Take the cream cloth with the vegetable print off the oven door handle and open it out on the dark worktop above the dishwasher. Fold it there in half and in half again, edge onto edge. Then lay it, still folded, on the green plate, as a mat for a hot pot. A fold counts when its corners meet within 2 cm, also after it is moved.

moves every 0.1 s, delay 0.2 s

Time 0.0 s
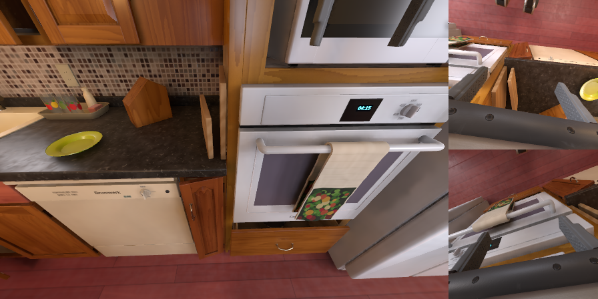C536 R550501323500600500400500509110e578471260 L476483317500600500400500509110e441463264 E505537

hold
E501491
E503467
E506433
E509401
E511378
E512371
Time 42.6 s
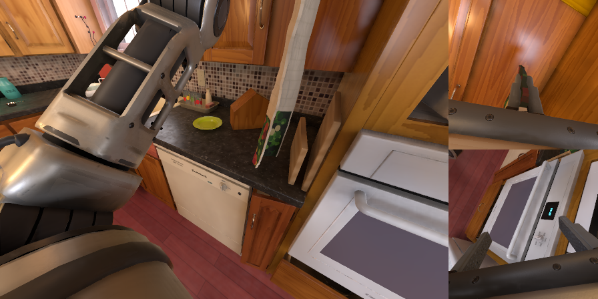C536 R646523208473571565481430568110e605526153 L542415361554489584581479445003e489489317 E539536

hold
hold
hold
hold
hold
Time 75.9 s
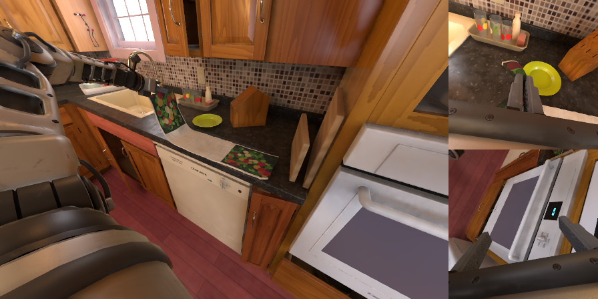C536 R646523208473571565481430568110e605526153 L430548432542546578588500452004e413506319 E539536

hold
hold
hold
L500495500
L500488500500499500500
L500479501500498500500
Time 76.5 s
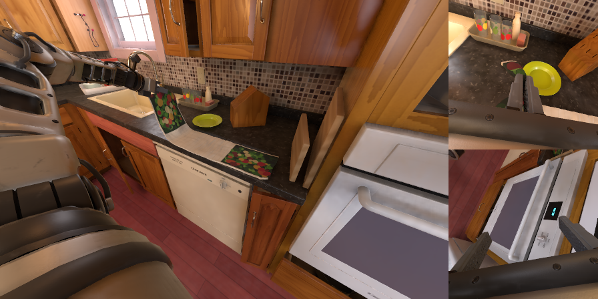C536 R646523208473571565481430568110e605526153 L430547432542546578588500452004e413505319 E539536

L500472501501498500500
L500464501501497500500
L500459501501497500500
L501457501501497500500
L501457501501497500500
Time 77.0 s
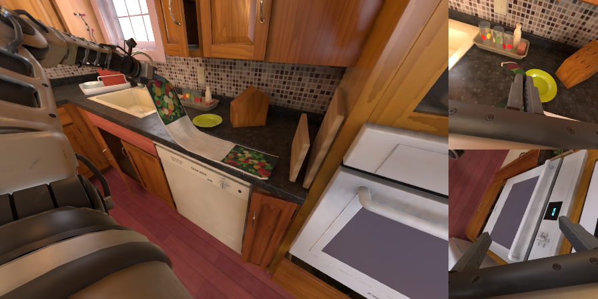C536 R646523208473571565481430568110e605526153 L430531432539545580590500456004e417497317 E539536

L500457501501496500500
L500458501501496500500
L501457501501497500500
L501458502501497500500
L501462502501497500500
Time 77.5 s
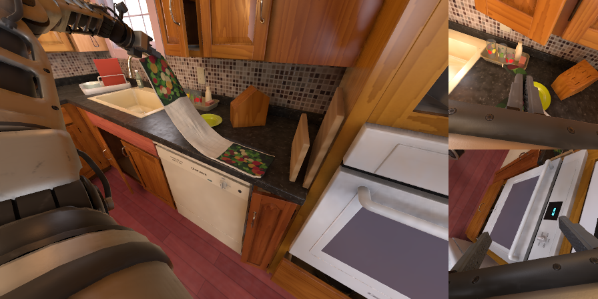C536 R646523208473571565481430568110e605526153 L430507433535543583592500461004e425489316 E539536

L501468501501497500500
L500477501
L500485501501499500500
L500493501
hold
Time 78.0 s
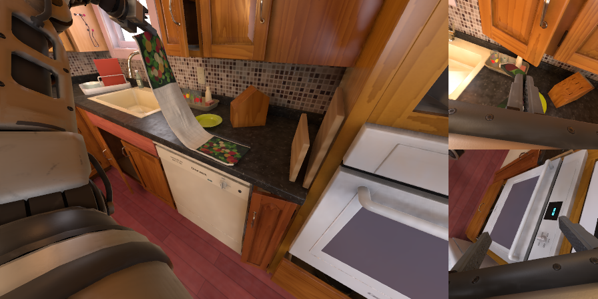C536 R646523208473571565481429568110e605526153 L431492433532542585594501465004e431488319 E539536

L499500500500499500500
L499500500
hold
hold
hold
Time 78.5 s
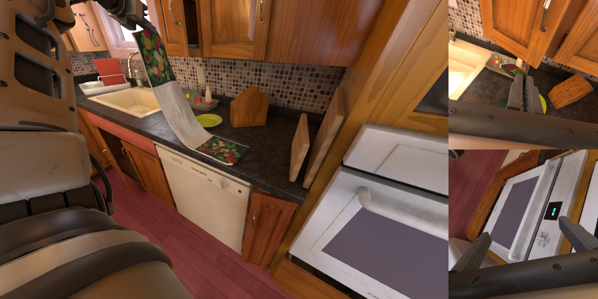C536 R646523208473571565481429568110e605526153 L431492433531542585594500465004e431488319 E539536

hold
hold
hold
hold
hold
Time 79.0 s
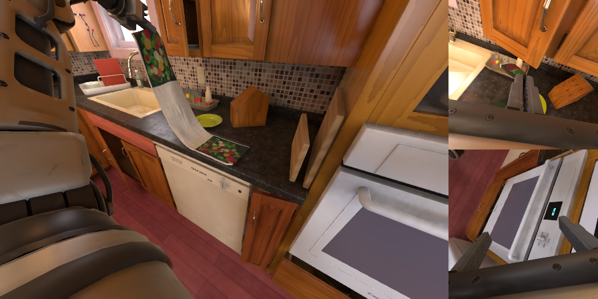C536 R646523208473571565481430568110e605526153 L431492433531542585594500465004e431488319 E539536

hold
hold
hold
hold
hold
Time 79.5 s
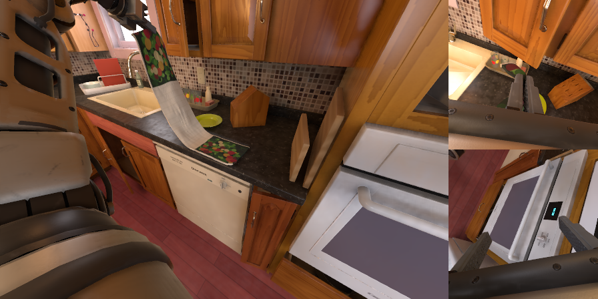C536 R646523208473571565481430568110e605526153 L431492433531542585594500465004e431488319 E539536

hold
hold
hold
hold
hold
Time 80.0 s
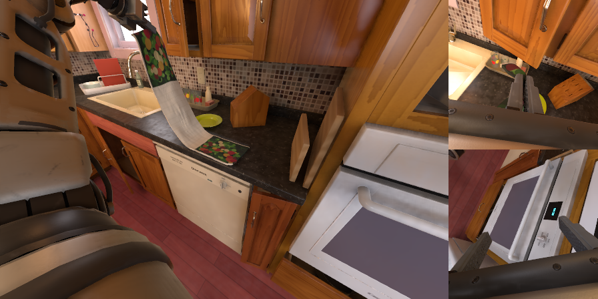C536 R646523208473571565481430568110e605526153 L431492433531542585594500465004e431488319 E539536

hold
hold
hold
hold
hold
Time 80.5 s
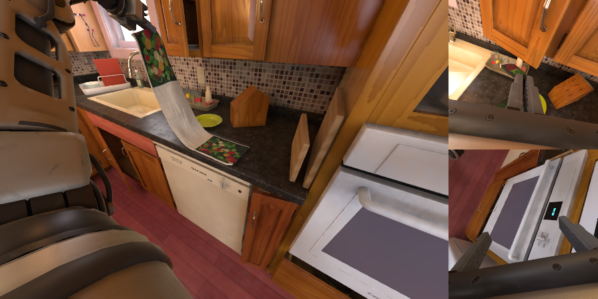C536 R646523208473571565481430568110e605526153 L431492433531542585594500465004e431488319 E539536

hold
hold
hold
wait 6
L501501500500500500500
L504504498500501501500
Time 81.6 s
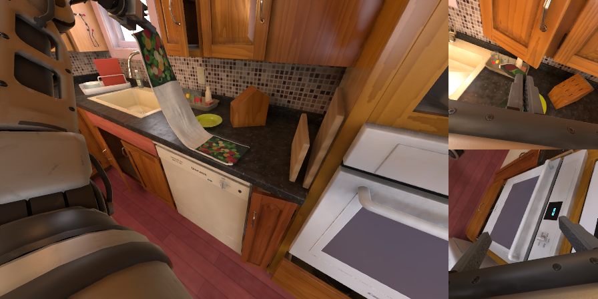C536 R646523208473571565481430568110e605526153 L431492433531542585594500465004e431488319 E539536

L508509495500503502500
L513516491500506504500e494488487
L519524487501509505500e491487484
L525531483501510506500
L530535481501511507500
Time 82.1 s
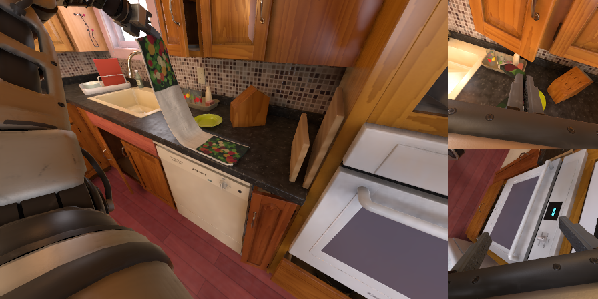C536 R646523208473571565481430568110e605526153 L436499430536543582590505457004e428484313 E539536

L531537480502511507500
L531538480502510506500
L531537480502508504500
L531536481502507503500
L531536481501506503500
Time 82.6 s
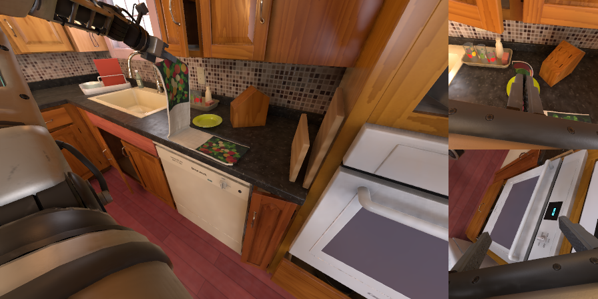C536 R646523208473571565481430568110e605526153 L453519419545545577581516443004e420483306 E539536

L531536480501505503500
L531536480501504502500
L530536480500503501500
L530536481500503501500
L530536481500503501500
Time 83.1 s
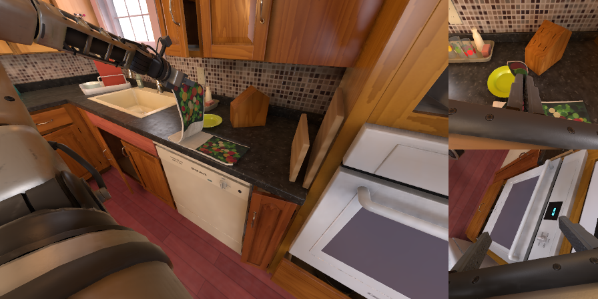C536 R646523208473571565481430568110e605526153 L470538409550545574575521437004e415487306 E539536

L530536481
L530535481501502500500
L527532483
L522527486500502500500e498520513
L516519489
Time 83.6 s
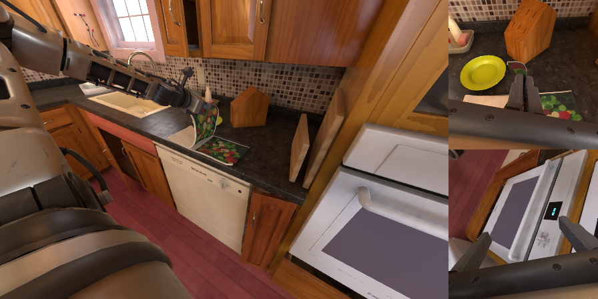C536 R646523208473571565481430568110e605526153 L485557399552545573573522435004e414497314 E539536

L510512493
L505505496
hold
L500500500500501500500
hold
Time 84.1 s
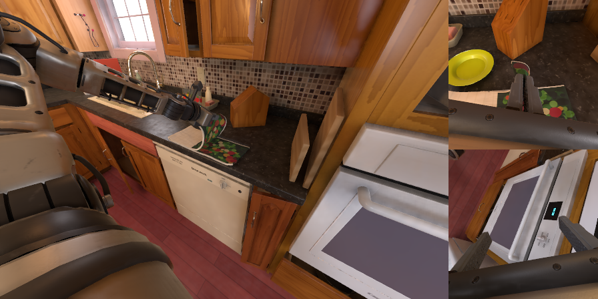C536 R646523208473571565481429568110e605526153 L490563395552545572572522434004e414501317 E539536

hold
hold
hold
hold
hold
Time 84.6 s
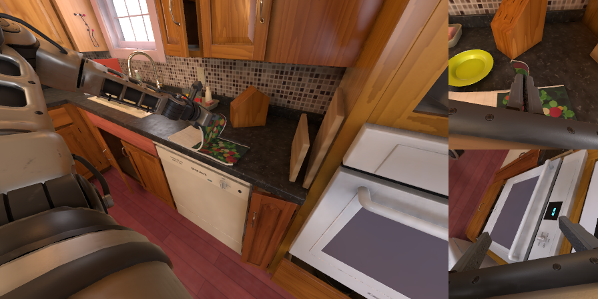C536 R646523208473571565481429568110e605526153 L490563395553545572572522434004e413501317 E539536

hold
hold
hold
hold
hold
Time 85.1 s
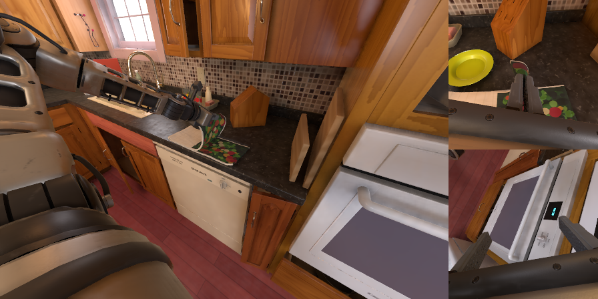C536 R646523208473571565481430568110e605526153 L490563395553545572572521434004e413501317 E539536

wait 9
L502500499501501501500
L505500497501501502500
L510501495502502503500
L513501493503503505500
L514501492504504505500
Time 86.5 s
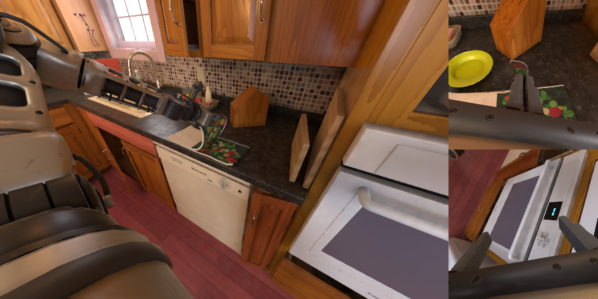C536 R646523208473571565481430568110e605526153 L492563395553545572571523433004e415500317 E539536

L513501492504504505500
L510501494
L507500496502502502500
L503500498
hold
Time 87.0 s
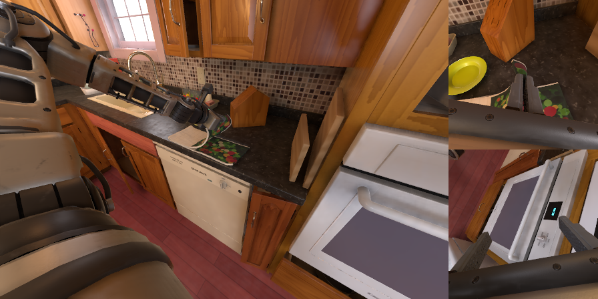C536 R646523208473571565481430568110e605526153 L498564391553545572565532431004e419498319 E539536

hold
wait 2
L502500499500500501500
L505500497501501502500
L509500495502502503500
L510500495503502504500
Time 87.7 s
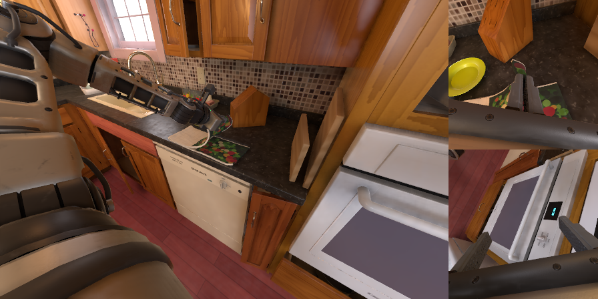C536 R646523208473571565481430568110e605526153 L499564390553545572564534431004e420497319 E539536

L508501495502502503500
L507504496502502502500
L505510497502501502500
L505517497501501502500
L505521496502501502500
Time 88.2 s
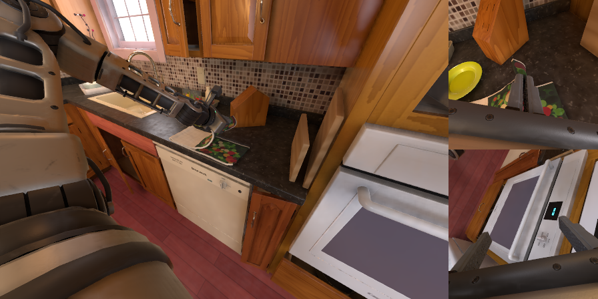C536 R646523208473571565481430568110e605526153 L504565388553545572560540431004e424497322 E539536

L506524496502500502500
L507525496501500502500
L507524496
L507522495500499500500
L507521495499498498500
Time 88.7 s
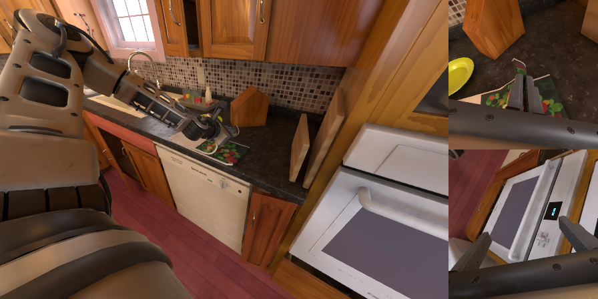C536 R646523208473571565481430568110e605526153 L507577386552545573559543431004e429505328 E539536

L508521495498497497500
L508520496497497496500
L507518496496496495500
L505516497496496494500
L504512497496497494500
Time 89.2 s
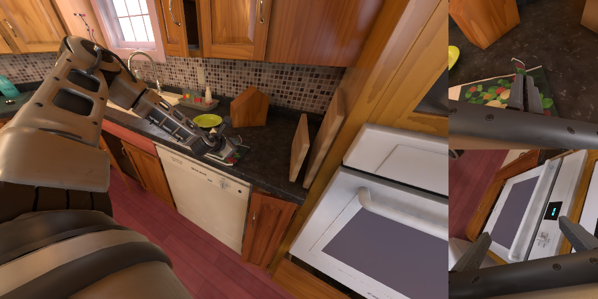C536 R646523208473571565481430568110e605526153 L511588384550545574564537433004e434513333 E539536

L502508498497498496500
hold
L500501500500499499500
hold
hold
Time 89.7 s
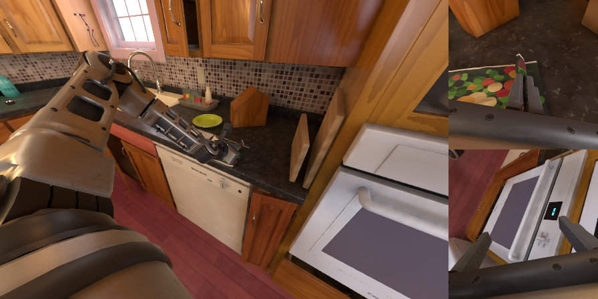C536 R646523208473571565481429568110e605526153 L512593383550545573569530434004e436516335 E539536

L500500500499500500510
L500500500499500500503
L501500500500500500508
L501500499
L501500498500500500512
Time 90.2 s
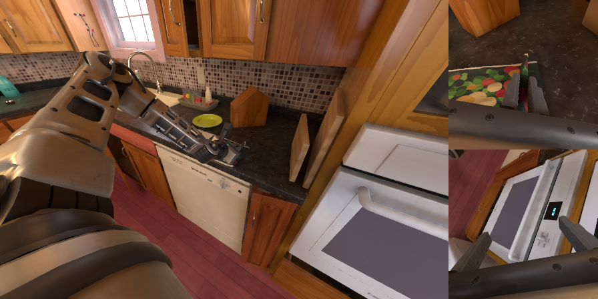C536 R646523208473571565481429568110e605526153 L512593383550546573570529434006e436516335 E539536

L501498496
L500495493500500500505
L497489486
L494483480
L490474476
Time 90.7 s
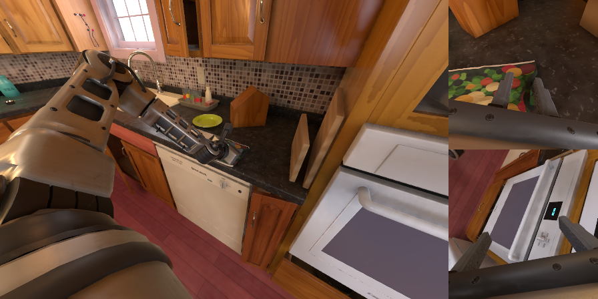C536 R646523208473571565481430568110e605526153 L513592380550546573570529434032e434514334 E539536

L487467475
L484464479500499499500
L482465484499498498506e469483476
L481471491497497496500e470487475
L479478497496495494511
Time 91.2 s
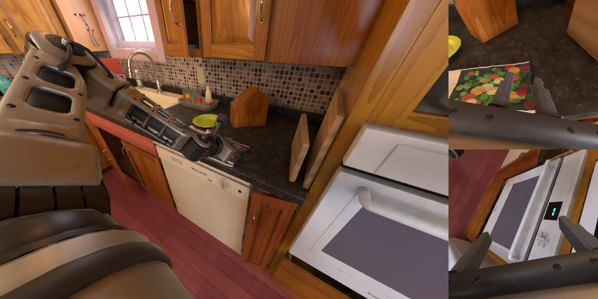C536 R646523208473571565481429568110e605526153 L506576368550545574570528435032e419506324 E539536

L478487502494493491500
L478493506493492489505
R500500500 L480497507493492490500
L483498507494493491500
L487498505496495494500
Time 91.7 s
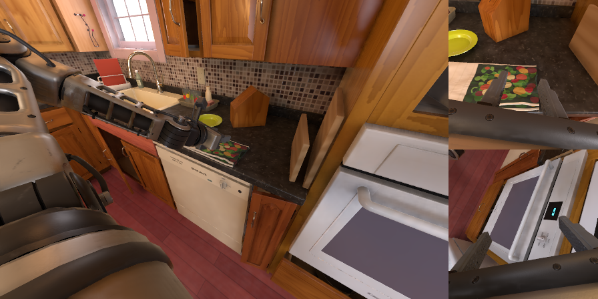C536 R646523208473571565481429568110e605526153 L495567368549545575580510441050e407505313 E539536

L492499504498496496500
L496500502499498498500
L499500501499499500503
L500500500500500500500
hold
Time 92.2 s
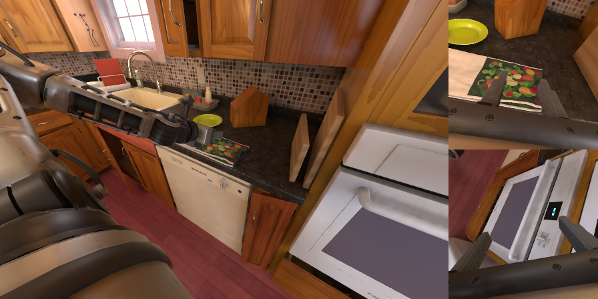C536 R646523208473571565481430568110e605526153 L490567370548545575585500447050e405504310 E539536

hold
L500500500500500500503
hold
hold
hold
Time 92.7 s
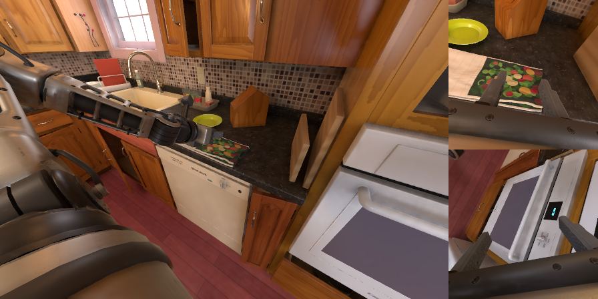C536 R646523208473571565481429568110e605526153 L490567370548545576585500447053e405505310 E539536

L496501504
L491502510
L484505518
L477507526
L471509533
L467510537
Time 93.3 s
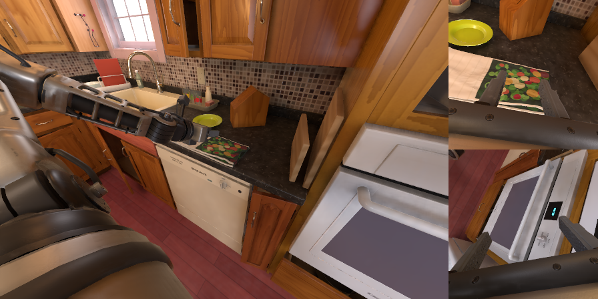C536 R646523208473571565481429568110e605526153 L483569377548545576585500447053e403505308 E539536

L465511538
L465511539
L465511539
L466511539
L468512539499499499500
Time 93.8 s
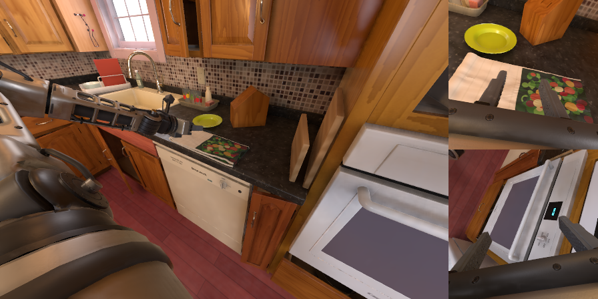C536 R646523208473571565481429568110e605526153 L465574398548545575584500446053e399514308 E539536

L470514540498498498500
L473517540497497496500
L477519539497497495500
L481523532497496495500
L485525524498496496500
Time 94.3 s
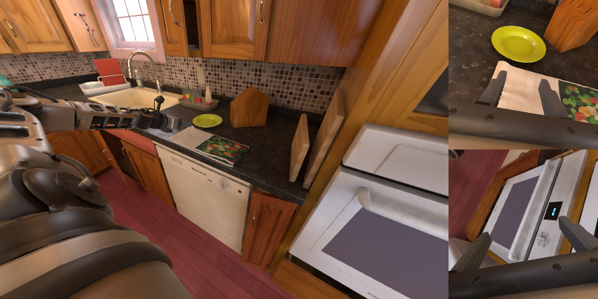C536 R646523208473571565481429568110e605526153 L450583419549545575585493449053e402531315 E539536

L492522515499497497500
L496520507
L498515503
L499509501
L500504500
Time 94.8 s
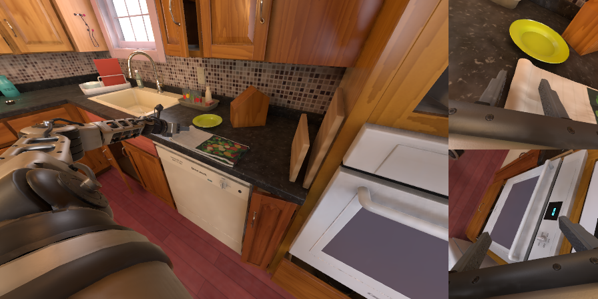C536 R646523208473571565481429568110e605526153 L445594426548545575587488452053e406546318 E539536

hold
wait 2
L500501500
L500503500
L500505500
L500506500
